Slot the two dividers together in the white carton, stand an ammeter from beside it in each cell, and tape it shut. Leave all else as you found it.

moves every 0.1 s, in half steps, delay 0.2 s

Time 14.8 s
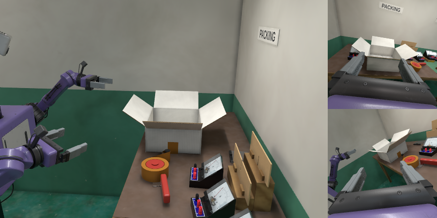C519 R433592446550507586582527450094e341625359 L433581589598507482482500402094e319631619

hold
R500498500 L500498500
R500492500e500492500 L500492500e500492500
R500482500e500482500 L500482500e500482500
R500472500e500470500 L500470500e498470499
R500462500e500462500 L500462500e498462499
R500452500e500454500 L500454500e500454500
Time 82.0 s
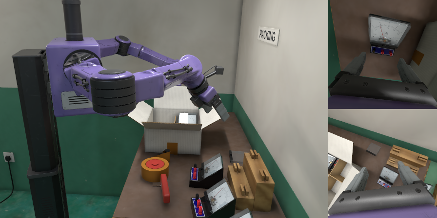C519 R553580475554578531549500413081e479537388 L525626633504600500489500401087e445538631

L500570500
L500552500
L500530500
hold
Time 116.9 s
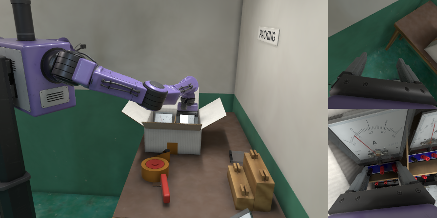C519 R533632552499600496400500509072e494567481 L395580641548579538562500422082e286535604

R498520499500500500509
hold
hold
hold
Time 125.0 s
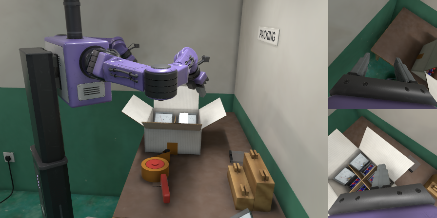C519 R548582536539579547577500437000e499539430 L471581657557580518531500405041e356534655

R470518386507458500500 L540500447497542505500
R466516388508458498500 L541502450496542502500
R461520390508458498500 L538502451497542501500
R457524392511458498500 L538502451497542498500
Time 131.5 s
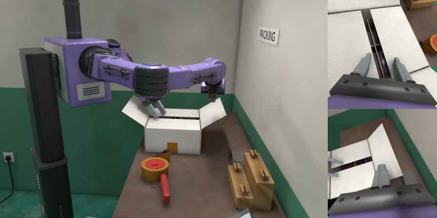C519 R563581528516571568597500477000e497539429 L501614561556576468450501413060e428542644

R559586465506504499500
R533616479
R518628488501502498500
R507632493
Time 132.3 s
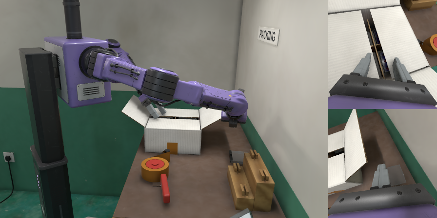C519 R579613518518567572597501475000e504546436 L501614561556576468450501413060e428542644

hold
hold
R494506537
R488506569501500498500
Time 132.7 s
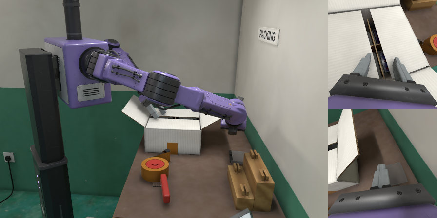C519 R579615518519567572597501474000e504547436 L501614561556576468450501413060e428542644

R483484573
R479452549498502499500
R470426523
R455416511497500501500
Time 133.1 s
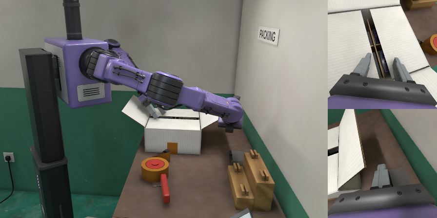C519 R577615528519567572597500474000e506547438 L501614561556576468450501413060e428542644

R442416507496500502500
R430422508
R420436509494500501500e461474464
R410448509494498501500e460476466
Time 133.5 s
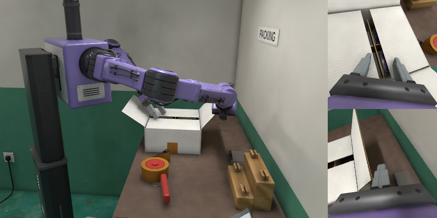C519 R569600530519568571596500474000e500543432 L501614561556576468450501413060e428542644

R402464509494498501500e461478469
R398480509496500502500e461482472 Le503500499
R398502509495500504500e464486478
R400522510493500503500e471490483
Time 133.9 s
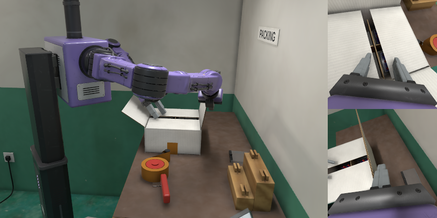C519 R553591531519571568597499474000e493539426 L501614561556576468450501413060e428541644

R410546509493498503500e482494488
R421564507493500503500e493498496
R438578507493500503500
R456582504493500503500
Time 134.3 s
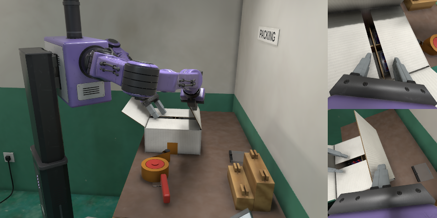C519 R536596533518573566596499474000e489537424 L501614561556576468450501413060e428541644

R476576503495498504500
R490564501495498504500
R498540499
R501520498
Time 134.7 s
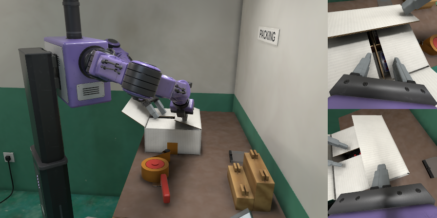C519 R528609534517575563596500474000e492539425 L501614561556576468450501413060e428542644

hold
hold
hold
L502468511500502500500
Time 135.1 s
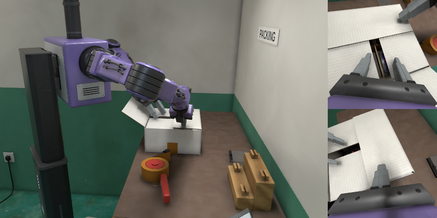C519 R528613534517576563597500474000e493540426 L501614561556576468450501413060e428542644

L505440525500506500460
L509444559498518499460
L513476588497528501460e446458534
L519498612498532499480e441476535
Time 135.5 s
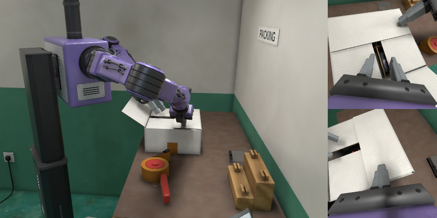C519 R528613534517576563597500474000e493540426 L502607565555576466446500416020e424535647

L522504618497534498500e442502533
L521506620497534498500
L519506619497536498500
L510508615497536498500
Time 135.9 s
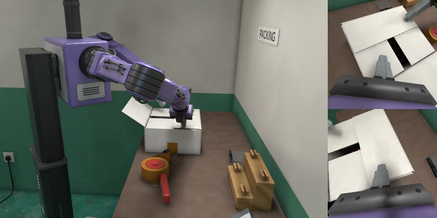C519 R528613534517576562597500474000e493540426 L505607586547576455431500428000e414534653

L496506608495538497500
L461504584495538497500
L422504559497540498500
L390504539498540496500
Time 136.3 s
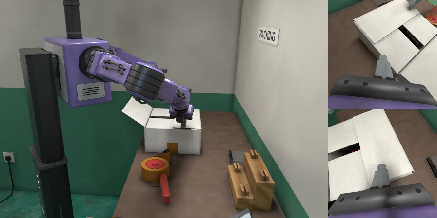C519 R528613534516576562597500474000e493540426 L505608605536574443416499445000e406543656

L375502529498542496500
L370502526497542498500
L369504523498542499500
L374508512498538499500
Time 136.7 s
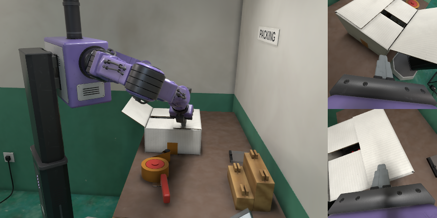C519 R528613534517576562597500474000e493540426 L484609612523572434406500467000e392544659

L382514496498534499500
L401524461499526502500
L421532431499520502500
L452526435
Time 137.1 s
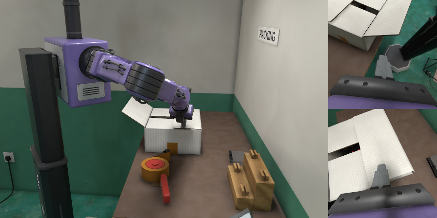C519 R528613534517576562597500474000e493540426 L463611612510571430401501486000e379543660

L477514463
hold
hold
hold
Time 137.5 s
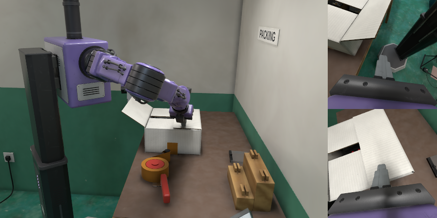C519 R528613534517576563597500474000e493540426 L457614604506571430400500491000e377544660

L507506464
L515506431
L523482426
L531450451502500501500
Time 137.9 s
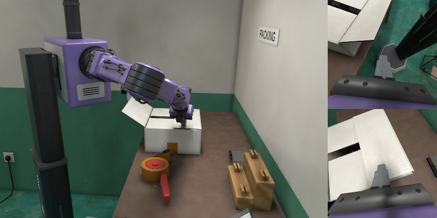C519 R528613534517576562597500474000e493540426 L458615598506571430400500491000e380545660

L542424477
L551414488
L564418487503494499500
L574428480503490499500
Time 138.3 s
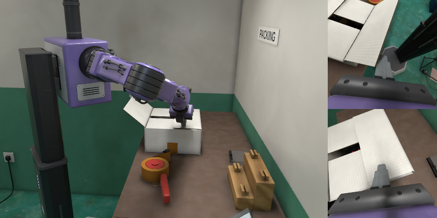C519 R528613534517576562597500474000e493540426 L464604592506571430400500491000e386541660

L582442463503484499500
L587456450503480499500
L587472438503478499500
L587488431503476499500
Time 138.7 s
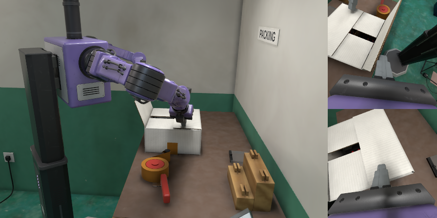C519 R528613534517576562597500474000e493540426 L478593586511573432401500483000e397537659

L587504428502474501500
L582518427503472499500
L577532428503472499500
L569544426503472499500
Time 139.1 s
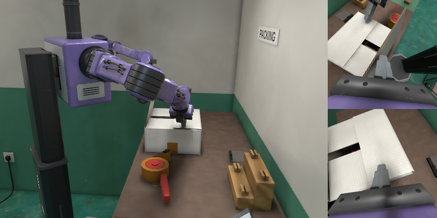C519 R528613534517576562597500474000e493540426 L493592574521574436405499468000e412536653

L559556426503472499500
L549566427504472501500
L536564435503476499500
L523558443502480501500
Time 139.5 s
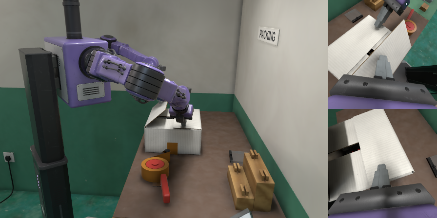C519 R528613534517576562597500474000e493540426 L504601561531576442412500452000e426536645

L514554457502482501500
L508550467502484501540
L509536472502486501540
L513518477500488500532
